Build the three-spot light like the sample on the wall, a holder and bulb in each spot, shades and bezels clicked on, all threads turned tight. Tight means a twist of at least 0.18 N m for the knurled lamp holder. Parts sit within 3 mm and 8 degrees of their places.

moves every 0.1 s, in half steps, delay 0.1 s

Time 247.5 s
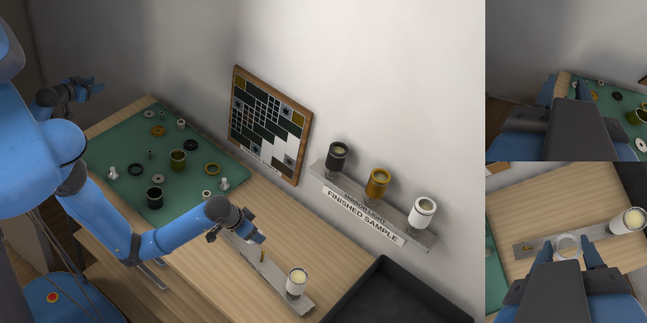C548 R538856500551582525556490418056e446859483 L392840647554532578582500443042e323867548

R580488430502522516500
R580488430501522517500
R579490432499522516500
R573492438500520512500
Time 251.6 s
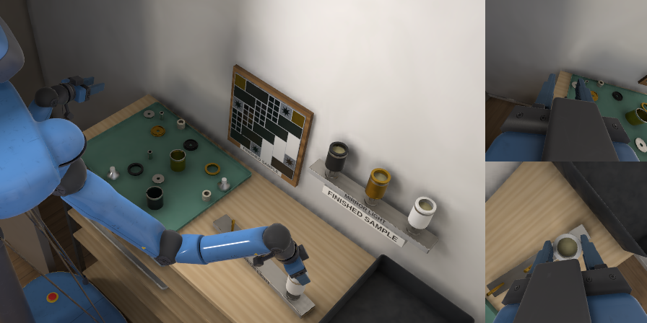C548 R570862472542590513530499405056e472840474 L391840647554532578582500443042e323867548

hold
hold
hold
R500506500
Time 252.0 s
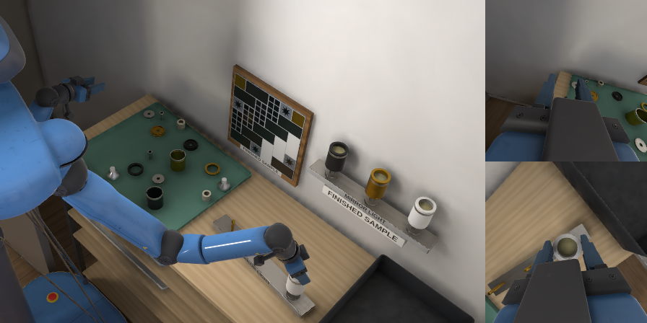C548 R570862472541590513530500405056e472839474 L392840647554532578582500443042e323867548

R500516500
R500522500
R498532499
R498540499
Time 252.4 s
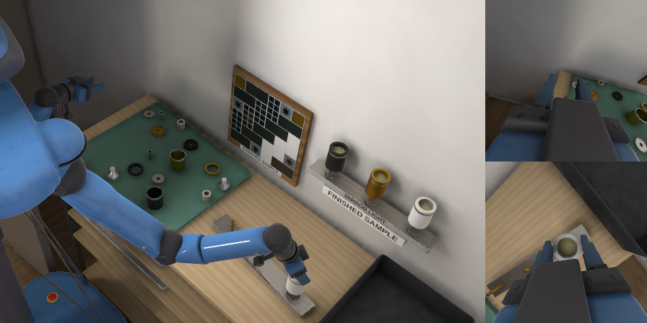C548 R570862472542590513530499405056e472840474 L391840647554532578582500443042e323867548

R500546500
R500548500
hold
hold
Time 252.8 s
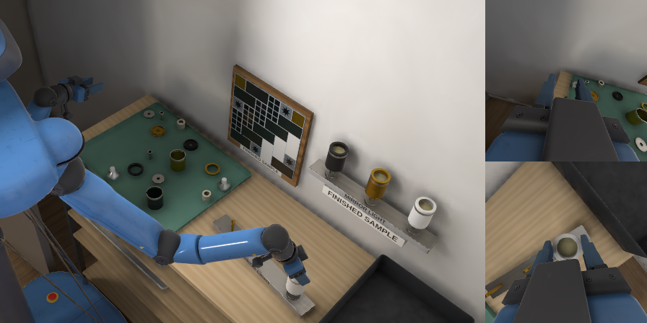C548 R569862472544589513530499405056e471840474 L390840648554532578582499443042e322867547

R501534498
R501522498
R501512498
R500502500500500504510
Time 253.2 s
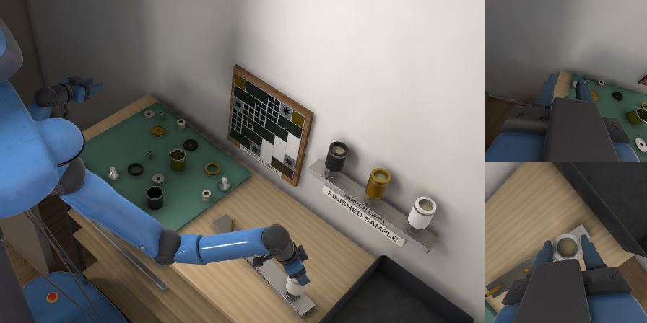C548 R569863472543589513530499405056e471840474 L391840648554532578582499443042e322867547

R500500500501500503508
hold
hold
hold
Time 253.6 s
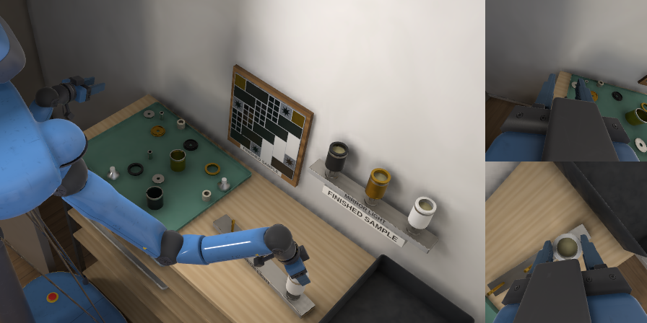C548 R570862472541590513530500405057e472840474 L392840647554532578582500443042e323867548

hold
hold
R500498500
R500494500500500500480
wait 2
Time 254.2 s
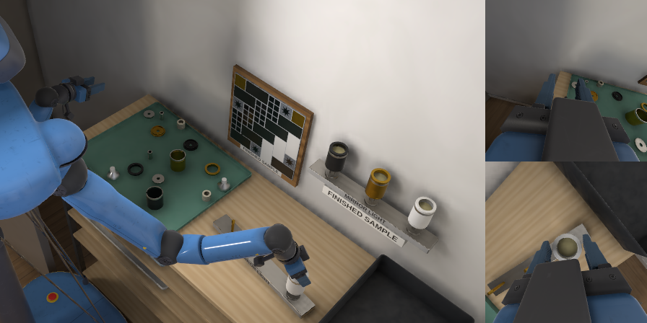C548 R570862472541590513530500405064e472839474 L392840647554532578582500443042e323867548

hold
hold
hold
hold
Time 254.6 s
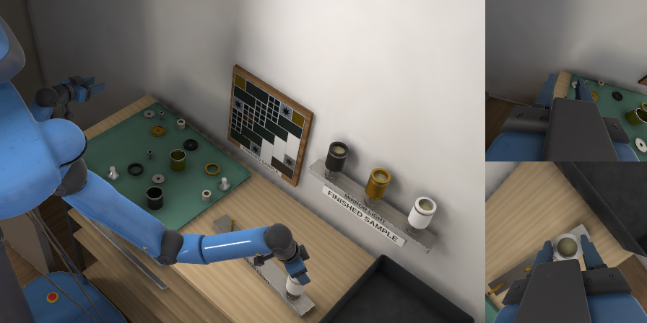C548 R570862472541590513530500405056e472839474 L392840647554532578582500443042e323867548

hold
R498498499
R498496499
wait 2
R500498500
hold
R500500500498500499515
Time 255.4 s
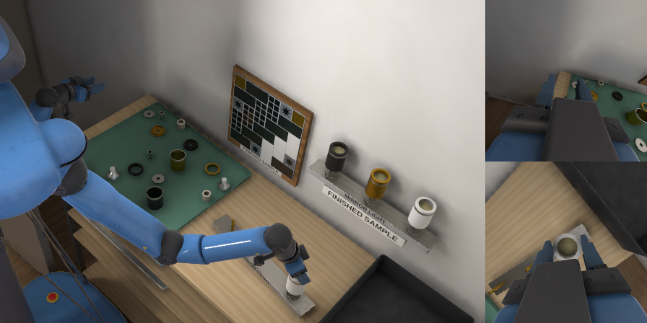C548 R570861472541590513530500405056e472839474 L392840647554532578582500443042e323867548

hold
hold
R500496500
R503492499
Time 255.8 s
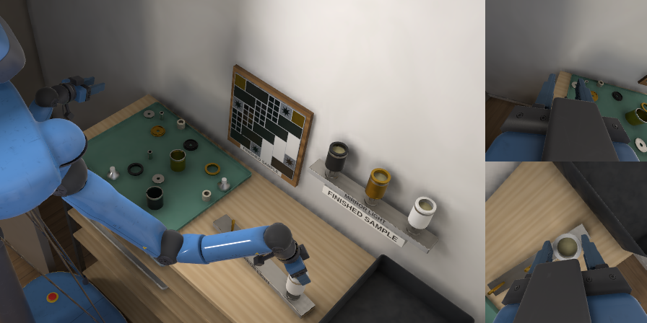C548 R570861472541590513530499405065e472840474 L392840647554532578582500443042e323867548

R504488500
R502488501
R502492501502500501500
hold
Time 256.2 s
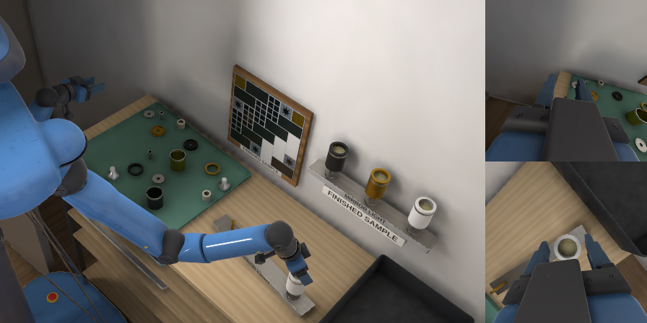C548 R570859472542590513530500405071e473839474 L392840647554532578582500443042e323867548

hold
R498500499500500500473
hold
hold
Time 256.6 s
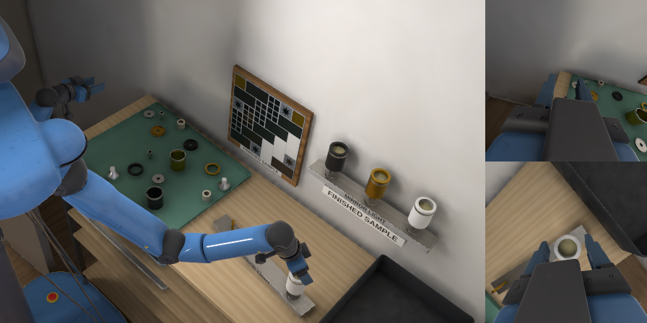C548 R570859472541590513530500405068e473838474 L392840647554532578582500443042e323867548

hold
hold
hold
R499502502
R499508502
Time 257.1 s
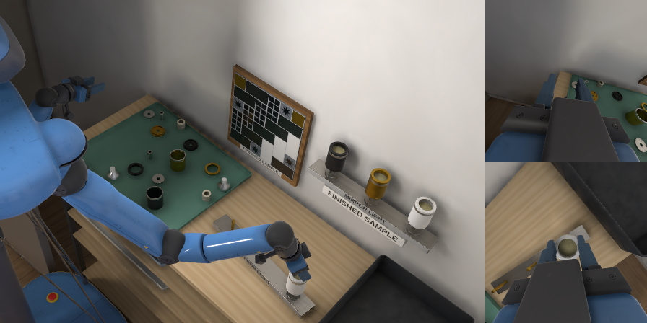C548 R570859472541590513530500405044e473838474 L392840647554532578582500443042e323867548

R500516500
R500522500
R498530499
R500538500
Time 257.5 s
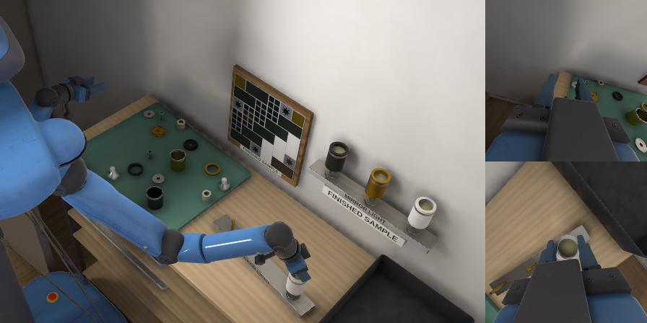C548 R570860472542590513530500405044e473839474 L391840647554532578582500443042e323867548

R501546498
R501548498
R501546498
hold
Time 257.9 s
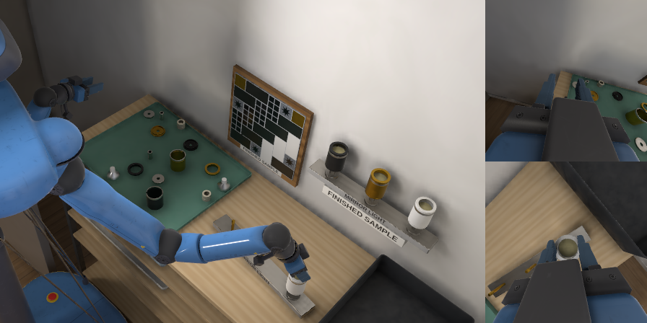C548 R570861473544589513530499405044e472839474 L390840648554532578582499443042e322867547

hold
R501538498
R501528498
R501514498
R501500498
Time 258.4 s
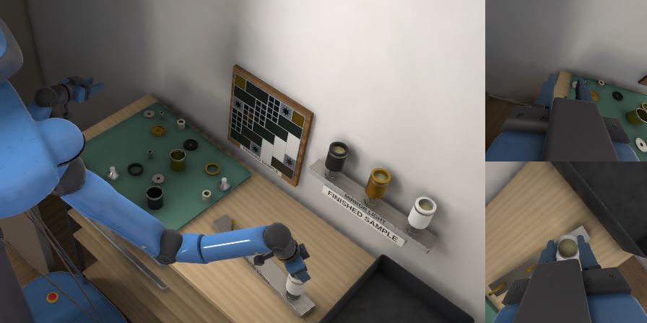C548 R570861473543589513530500405044e472839474 L391840648554532578582499443042e322867547

R501490498
R501484498500500500527
R497486501
hold
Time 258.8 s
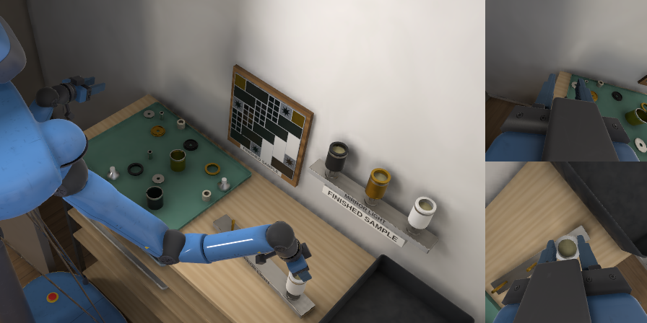C548 R571859472541590513530500405044e473838474 L392840647554532578582500443042e323867548

hold
hold
hold
hold
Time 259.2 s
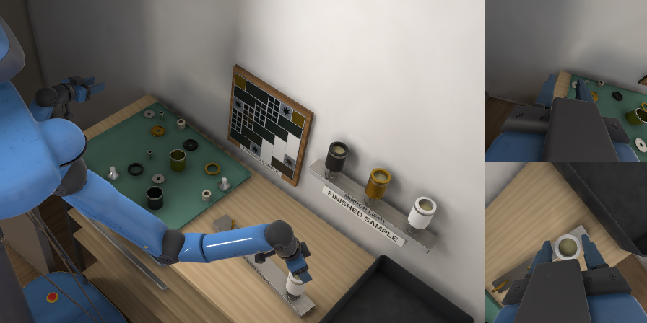C548 R570858472541590513530500405066e473838474 L392840647554532578582500443042e323867548

hold
R500498500
hold
hold
hold
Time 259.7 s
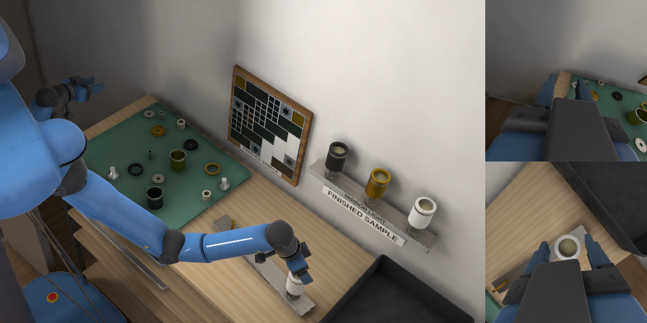C548 R570858472541590513530500405071e473838474 L392840647554532578582500443042e323867548

hold
R497508498
R497514498
R497516498
R497514498
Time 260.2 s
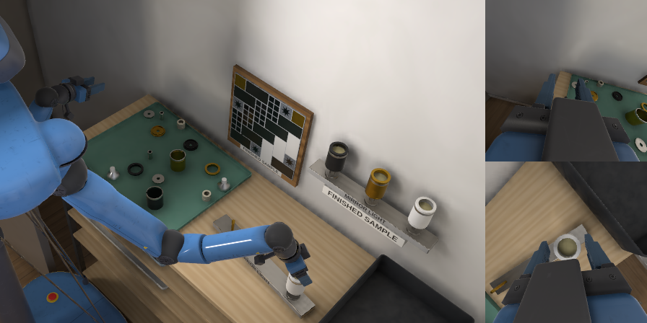C548 R570860472541590513530500405071e473839474 L392840647554532578582500443042e323867548

hold
hold
R499500502500500500474
hold
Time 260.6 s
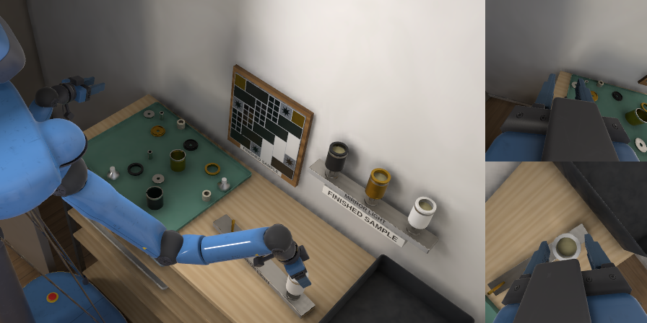C548 R570862472541590513530500405071e472840474 L392840647554532578582500443042e323867548

R500500500
hold
hold
hold
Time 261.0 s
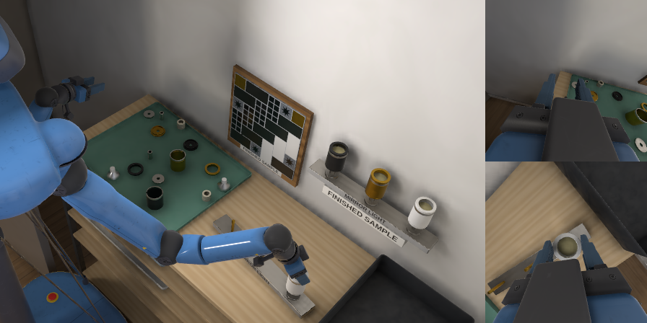C548 R569862472541590514531500405055e472840474 L392840647554532578582500443042e323867548

R501500498498502499500
hold
hold
R501498498
R501496498
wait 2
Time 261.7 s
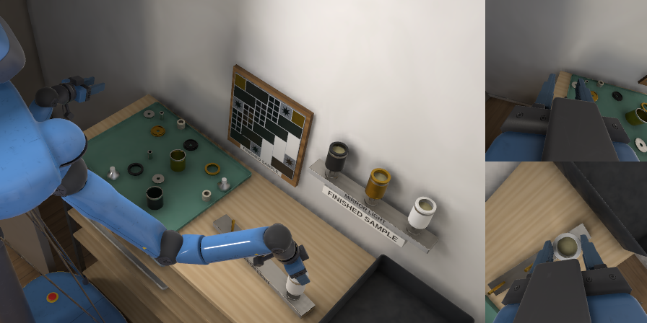C548 R569862472541590513530500405055e472840474 L392840647554532578582500443042e323867548

R501498498500500500517
R501500498
hold
hold
hold
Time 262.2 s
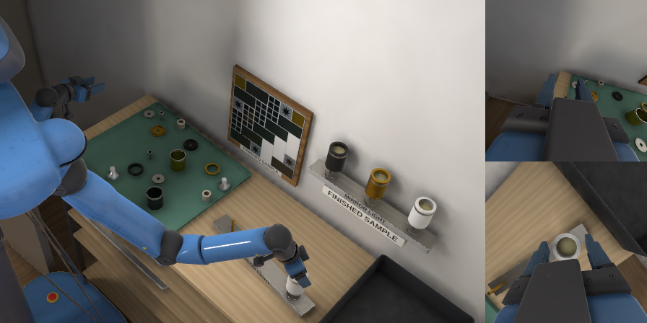C548 R570862472541590513530500405072e472840473 L392840647554532578582500443042e323867548

R499500502
hold
hold
hold
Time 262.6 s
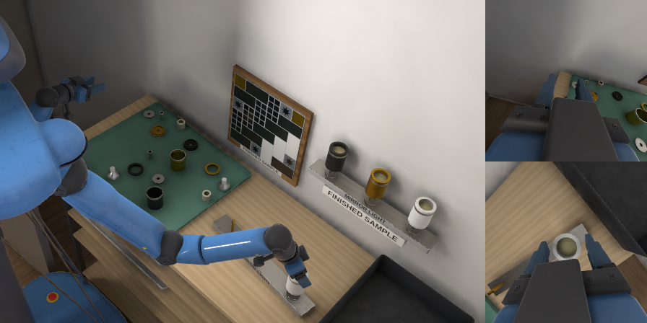C548 R570862472541590513530500405072e472840474 L392840647554532578582500443042e323867548

R500486500
R496472502
R486462515500498500500
R470462528500494500500
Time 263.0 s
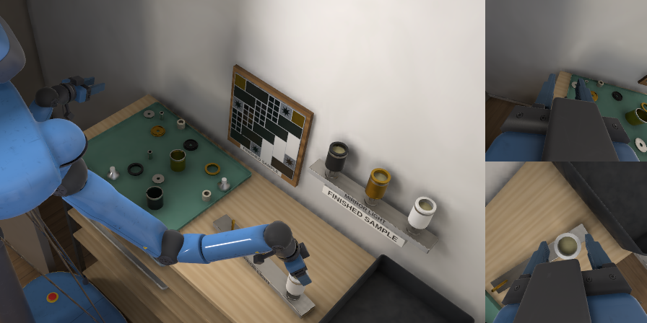C548 R569858473541590513530500405072e472839474 L392840647554532578582500443042e323867548

R452476545500492500500
R434494562500492500492
R425510573500492500500
R423518576500490500500
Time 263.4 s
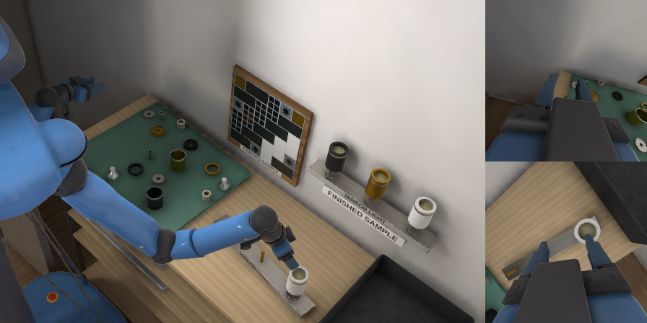C548 R557854484541590515535500406072e468844478 L392840647554532578582500443042e323867548

R420522577499490502500
R420522577499490502500
R420522577502488501500
R420522577502488501500
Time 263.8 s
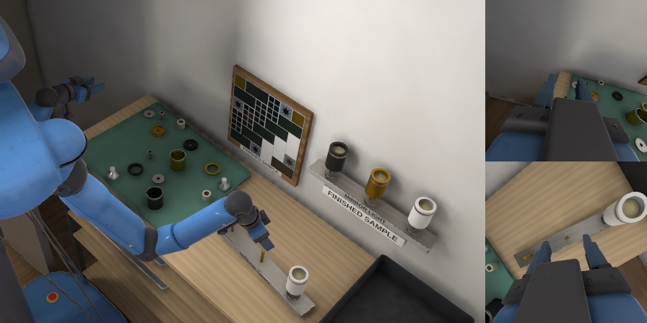C548 R540859501540590518542499409064e455854485 L392840647554532578582500443042e323867548

R419522579502490501500
R420522577500490500500
R418522576500490500500
R420520577502490501500
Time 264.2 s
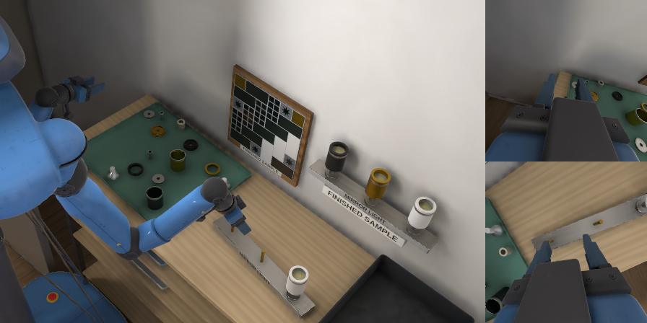C548 R522864518539590521549499413064e441860490 L392840647554532578582500443042e323867548

R420520577501490503500
R421522575499490502500
R421522575500490500500
R420520577502488501500
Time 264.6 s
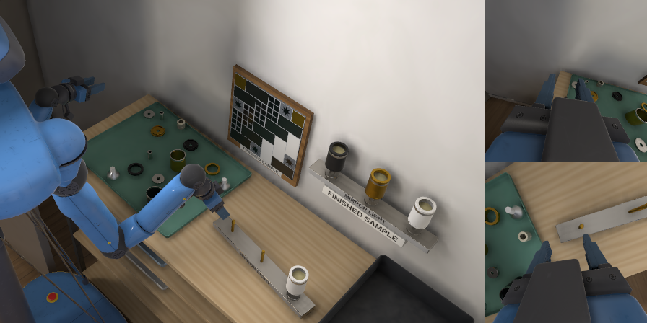C548 R505868535536590523555499417064e429864492 L392840647554532578582500443042e323867548

R420520577502488501500
R420522577502490501500
R419520574502490501500
R421520575500490500500
